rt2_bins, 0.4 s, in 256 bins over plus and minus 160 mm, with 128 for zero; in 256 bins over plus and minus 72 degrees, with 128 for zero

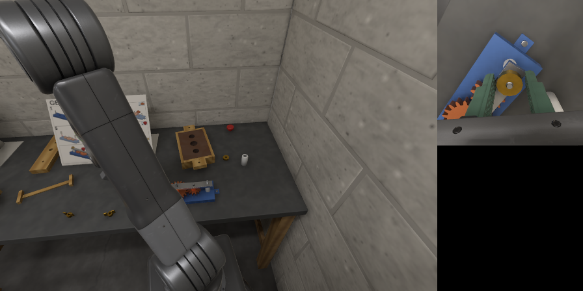R 410 129 77, 0 0 -100, 85 52 0, 35. Base. Camera -89 -22 705, 70 -20 -69, -27 -96 0

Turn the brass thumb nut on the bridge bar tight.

0 128 128 129 128 128 141 255 128 128 128
